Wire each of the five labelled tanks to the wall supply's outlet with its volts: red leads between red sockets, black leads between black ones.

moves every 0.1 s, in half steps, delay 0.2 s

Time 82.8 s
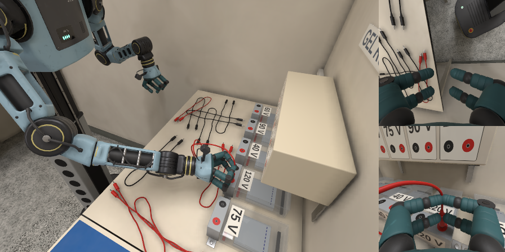C539 R537617341599509493493498400000t519496608i519505608m481509608r481491608e416575337 L461611455521597488420524554024t519520609i519480609m481480609r481521609e391579505

R499510502
R499516502
R499522502
R499526502
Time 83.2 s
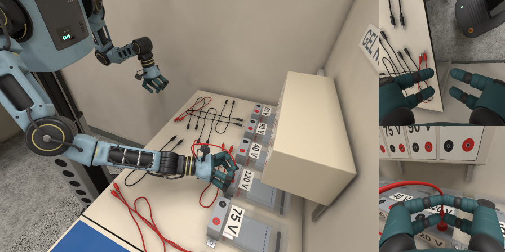C539 R537618341599509493493498400000t519496608i519505608m481509608r481491608e417575337 L461611455521597488420524554024t519520609i519480609m481480609r481521609e391579505

R502522501
hold
hold
hold
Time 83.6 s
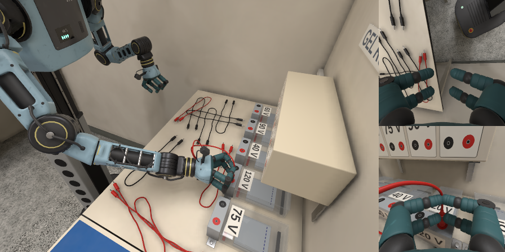C539 R537619341599509493493498400000t519496608i519505608m481509608r481491608e419574338 L461611456521597488420524554024t519520609i519480609m481480609r481521609e391579505

R499510502i500479475
R499504502t500509490i500485483m500484484r500516484
R499502502t500496498i500500496m500498496r500502496
Rt500486501i500513501m500509501r500490501
Rt500484503i500516502m500511502r500488502
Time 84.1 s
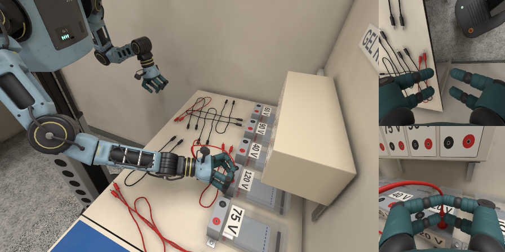C539 R537619341599509493493498400000t519496607i519505608m481509608r481491608e418574338 L461611456521597488420524554024t519520609i519480609m481480609r481521609e391579505

Rt500485503i500517502m500512503r500487503
R497496500t500493501i500509501m500507501r500493501
Rt500499500i500502500m500502500r500498500
Rt500502500
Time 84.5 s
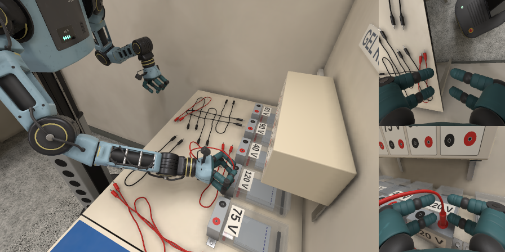C539 R537620341599510493493498400021t519480609i519518609m481518609r481482609e417575338 L462611455521597488419524554024t519520609i519480609m481480609r481521609e391579505

Rm500499500
hold
R489498502
R470496503
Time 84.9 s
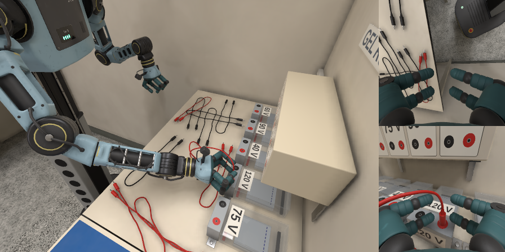C539 R537619341599509493493498400025t519480609i519521609m481521609r481479609e417575337 L462611455521597488420524554024t519520609i519480609m481480609r481521609e391579505

R442492505
R415484507
R397466509e381520480
R394436509e368516490
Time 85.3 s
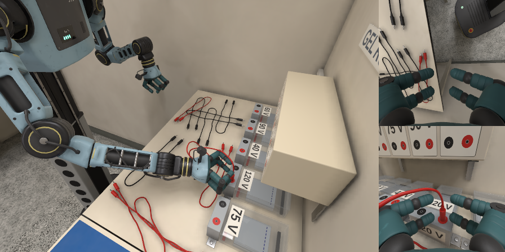C539 R533619341599510493493498400024t519480609i519520609m481520609r481479609e412576336 L462611455521597488419524554024t519520609i519480609m481480609r481521609e391579505

R404416509e376510500
R424410506e398504504
R448428507e431498499
R472454504e465496497
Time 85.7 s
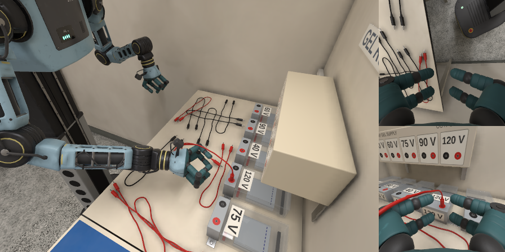C539 R516611342599511493493498400024t519480609i519520609m481520609r481479609e390580334 L462611455521597488420524554024t519520609i519480609m481480609r481521609e391579505

hold
hold
hold
hold
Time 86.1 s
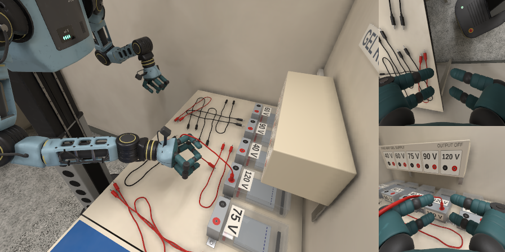C539 R510602343599510493493498400024t519480609i519520609m481520609r481479609e382579334 L462611455521597488419524554024t519520609i519480609m481480609r481521609e391579505

R499498502
B501501500
Rt500499499 B508506501
B520514501
